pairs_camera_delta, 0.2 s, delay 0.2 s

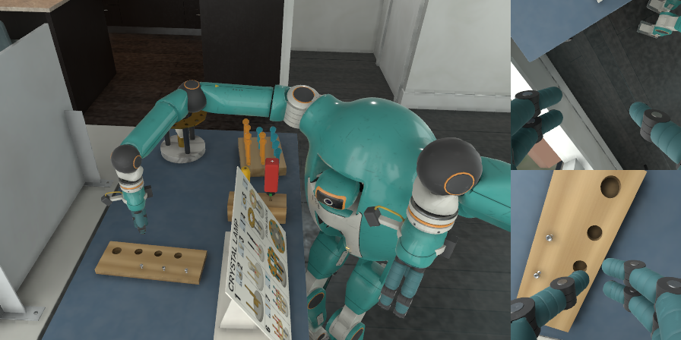R -323 158 1136, -1 79 61, -34 -58 74, 11, tips 0 -15 146, 12 14 146, -12 14 147. L 231 184 627, -2 80 60, 58 -48 66, 60, tips 0 39 145, 12 -38 146, -12 -38 146. Base. Camera 933, 2 -80 -60

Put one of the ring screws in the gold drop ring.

R: position x=+1 y=+77 z=-19 rotation rx=-0.4 ry=-5.4 rz=-3.8 grip=+1 thumb thumb_x=+0 thumb_y=+0 thumb_z=+0 index index_x=+0 index_y=+1 index_z=+0 middle middle_x=+0 middle_y=+0 middle_z=+1 | L: position x=+0 y=+0 z=+0 rotation rx=+0.0 ry=+0.0 rz=+0.0 grip=+1 thumb thumb_x=+0 thumb_y=+0 thumb_z=+0 index index_x=+0 index_y=+0 index_z=+0 middle middle_x=+0 middle_y=+0 middle_z=+0 | base forward=+0 left=+0 turn_left=+0.0
